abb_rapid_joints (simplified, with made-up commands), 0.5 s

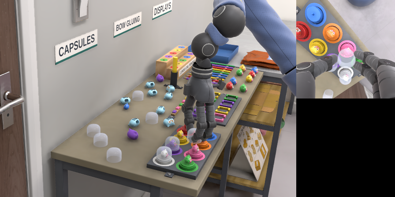R joints -7 134 22 123 -71 40 76, 549 -431 876, 2 -1 -100, 41 91 0, 36, tips 0 -30 177, 15 29 178, -15 29 178. Torso joints 296. Base. Camera 1520 265 1452, -68 -63 -37, -69 72 5
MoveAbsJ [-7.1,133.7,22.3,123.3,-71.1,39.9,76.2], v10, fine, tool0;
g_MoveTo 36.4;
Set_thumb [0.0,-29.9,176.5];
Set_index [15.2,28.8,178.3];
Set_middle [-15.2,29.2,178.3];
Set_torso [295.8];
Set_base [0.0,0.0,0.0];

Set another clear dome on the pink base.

MoveAbsJ [-7.3,133.2,22.5,123.9,-70.7,40.0,77.4], v20, fine, tool0;
g_MoveTo 21.9;
Set_thumb [0.0,-22.0,173.9];
Set_index [15.2,22.2,176.9];
Set_middle [-15.2,22.5,176.9];
